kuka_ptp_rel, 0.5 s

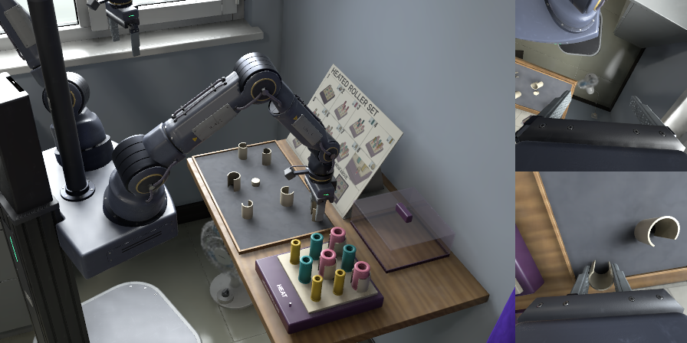R joints 8 50 -18 86 -8 39 11, 508 -354 29, 0 0 -100, 40 92 0, 38. L joints -32 -15 -15 111 -23 90 19, 282 257 370, 0 0 -100, 0 100 0, 110. Torso joints 531. Base. Camera -458 -1268 1161, 51 62 -60, 78 -62 2

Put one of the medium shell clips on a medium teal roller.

R: PTP_REL {A1 -2.49, A2 -7.09, A3 -0.70, A4 0.87, A5 -0.57, A6 6.50, A7 0.02}
R: GRIP(29.7)
